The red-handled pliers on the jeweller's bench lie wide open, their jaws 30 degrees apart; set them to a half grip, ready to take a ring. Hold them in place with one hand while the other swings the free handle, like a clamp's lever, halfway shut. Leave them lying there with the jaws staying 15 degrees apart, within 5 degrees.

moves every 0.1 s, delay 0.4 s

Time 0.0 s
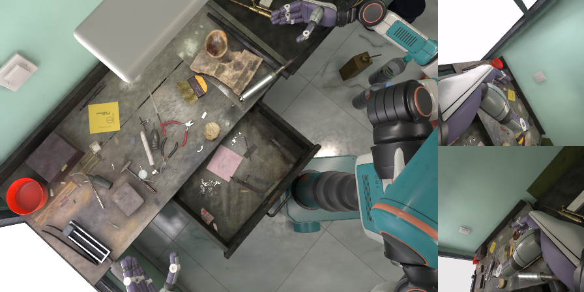C583 R546704361420504440444532576093t515490622i521603619m504605623r487605619l472601598e665709326 L466664212487515598592465517093t515510622i521397619m504395623r487394619l472398598e548711153

hold
Lm500501500
Li498500500m500515501r500508502l500502501
Li496500500m500539494r500536501l501519507
Li495500500m501558477r501558485l504543503
Lm502551466r503561464l509560482
Lm502530470r504539462l509549468
Li499500500r503516472l507526470
Lm501503493l503508483
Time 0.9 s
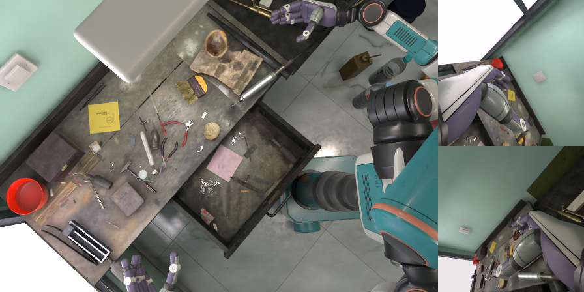C583 R546704361420504440444532576093t515490622i521603619m504605623r487605619l472601598e665709326 L466664212487515598592465517086t515510622i518397619m504422622r487417622l472409603e548711153

Lr500501495
R494501498502499500500e496506502 L501504505499501500500t500496500i500503501r500501497
R485503494506497501500e487516505 L501510512496501501500t500492500i500506502l501500499
R472506489510495501500e480519513 L501519522494502502500t500490500i500509503
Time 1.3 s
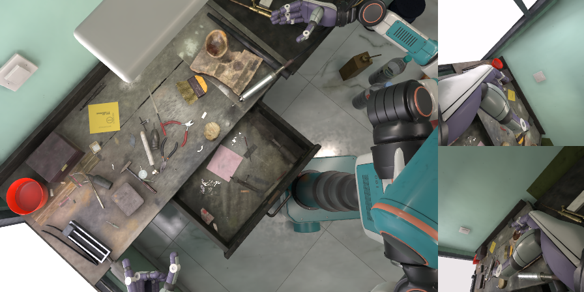C583 R546704361420504440444532576093t515490622i521603619m504605623r487605619l472601598e665709326 L466664212487515598592465517065t515510622i516397619m506463588r491468582l481467575e548711153

R461508485513494501500 L503526530492504502500t500489500i499510503
R456509483515493501500 L503531534490504502500t500489500i499511502
R456510482516493501500 L503532535489504503500t500489500i500511502
R456510481516493501500 L504532535489505503500t500490500i500511501
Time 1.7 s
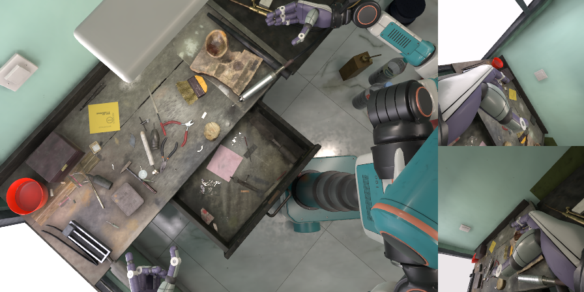C583 R541705359422507438441527576093t515490622i521603619m504605623r487605619l472601598e663712327 L467667216488518598593467517057t515504622i516401620m507463587r491469579l482468571e548711153

R455510480516492501500 L503532534490504502500t500493500i500510501
R456511479516492501500 L503532534490504502500t500494500i500510500
R457511479516493501500 L503532534490504502500t500496500i500511500
R457511479516493502500 L503532533490504503500t500495500i500507500
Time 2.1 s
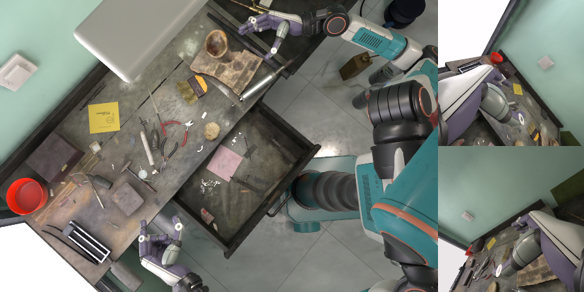C583 R522710351429521433433508573093t515490622i521603619m504605623r487605619l472602598e651717339 L468682231494533594595473516037t515491622i515414623m507464587r491469579l482468571e548715158

R456512478516493501500 L503533533490504503500t500493500i500507500
R456513478517493501500 L503534533489504502500t500492500i500507500
R457513478516493501500 L503534533489504502500t500492500i500508499
R458514477516493501500 L504533533490504503500t500492499
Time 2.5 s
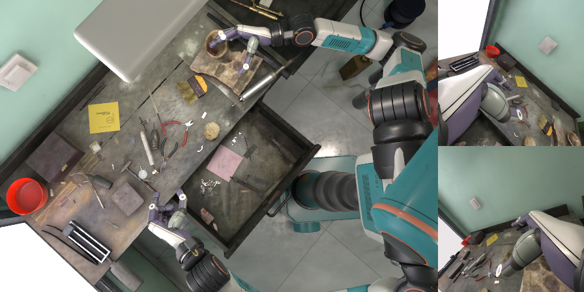C583 R503716341437536431424489564093t515490622i521603619m504605623r487605619l472602598e634720351 L469697246498547588597478513023t515484622i515427623m507464587r491469579l482468571e547718165

R458515476516493501500 L504534532490504503500t500491500i501504500
R458516476516493501500 L503535532490504502500t500491500i500502500
R459516475516493501500 L503535532490504502500t500496500
R459517475516492501500 L503535531490504503500t500496500i500502500
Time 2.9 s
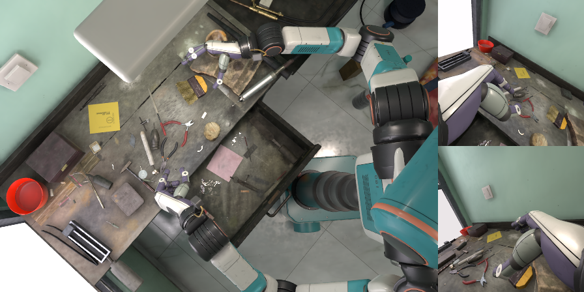C583 R483722331444552435418473550093t515490622i521603619m504605623r487605619l472602598e613723357 L470713260502561579598484510010t515475622i515436622m507464587r491469579l482468571e545721173

R460518475516492502500 L503536530490504503500t500494498i501507499m500501499r500500498l501500499
R463518477515493502500 L503534528490504502500t500499500i500501500m499500500r500500499l501500500e496499522
R467516478513494501500 L503530525491504502500t500497499i500503499e496498520
R474513482510496500500 L502522519493503502500t500501501i500498501m500500501l500500501e498499517
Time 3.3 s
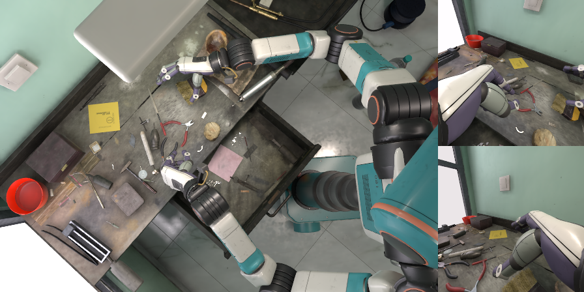C583 R465730320449566444414461532093t515490622i521603619m504605623r487605619l472602598e592724358 L472729274504572569599488506001t515467622i516438622m507464587r491469579l482468571e544723183

R483509487506497500500 L502515513496501501500e500500512
R492505493503498501500 L501508506498500501500
L501503502
R500500499
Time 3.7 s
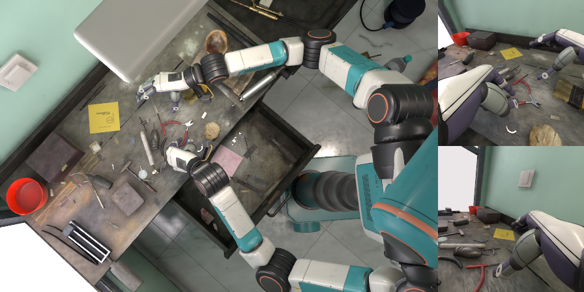C583 R449738311453576454412454513093t515490622i521603619m504605623r487605619l472602598e573723354 L472744286506582557600492501000t515463621i516442621m506464586r491469578l482468570e543723193

L500499500
hold
hold
hold
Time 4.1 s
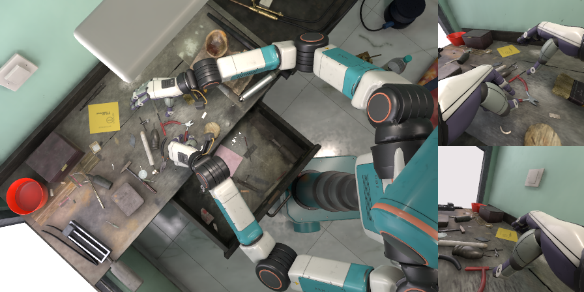C583 R446740308454577457412453509093t515490622i521603619m504605623r487605619l472602598e568723351 L473748288505583555600493501000t515464622i516440622m506464587r491469578l482468570e543723196

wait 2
R501502500 L501503499t500497500i500502500
R501505499 L502507499500501500500t500494500i501505499
R501507499 L501510499
R501507499 L501511499t500495500i501504499
R501507500 L501509499t500497498i500502499m500500499
R501507500501500499500 L500506500t500494498i500504499m500501496r500501497l501500498
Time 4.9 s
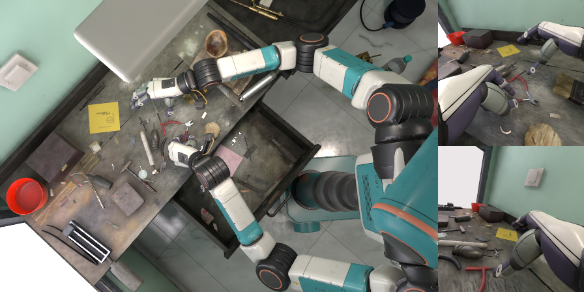C583 R446741308454577457412453509093t515490622i521603619m504605623r487605619l472602598e568724351 L473748288505583555600493501000t515463622i517441622m506464587r491469578l482468570e543723196

R500507500 L500504500m500502496r500501496l502500497
R500505500500500500500 Lt500495498m500502496r500501496l502501496
R500504499 L501502500t500492497i501505498m500502496r500501496l501500497
L501503500t500491497i501506498
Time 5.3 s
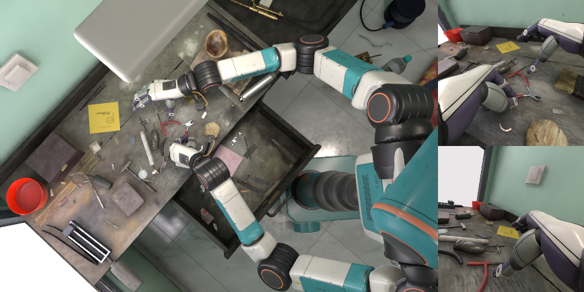C583 R446744308454577457412453509093t515490622i521603619m504605623r487605619l472602598e568724350 L473753288506583555600493500000t516460622i517446620m506463587r491469578l482468570e544725196

R500501500 Li501506498
Ll501500501
hold
hold
